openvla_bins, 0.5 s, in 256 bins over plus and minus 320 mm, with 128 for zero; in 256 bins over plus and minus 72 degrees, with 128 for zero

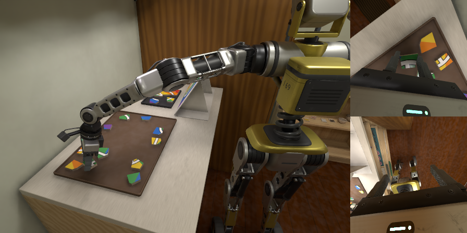R 594 -368 902, 0 84 54, 100 3 -5, 110. L -330 172 709, -28 88 39, -46 -48 75, 45. Base. Camera 1441, 0 -84 -54

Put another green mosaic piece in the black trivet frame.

128 128 128 128 128 128 255 130 123 134 128 131 130 85 128 128 128
